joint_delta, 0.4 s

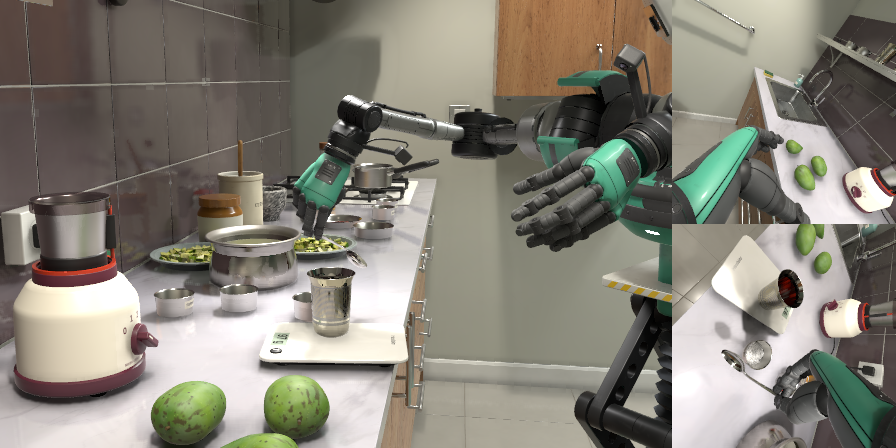R joints 119 106 -107 116 72 -77 -28, 365 -529 1049, -10 -54 -84, 83 42 -37, 0, tips 15 40 124, 24 53 126, 7 52 125, -11 43 56, -22 42 51. L joints 51 30 -48 141 13 -100 134, 441 7 1176, 55 -71 -44, -74 -66 15, 96, tips 15 12 123, 21 -106 124, 4 -106 125, -13 -107 122, -28 -104 102. Torso joints 311. Camera 1128 585 1318, -58 -80 -19, -81 59 0

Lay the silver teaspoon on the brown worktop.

R491499426319657535377501t500516494i498491496m499492496r500500500l501499501 L498501499500499502501500 T501
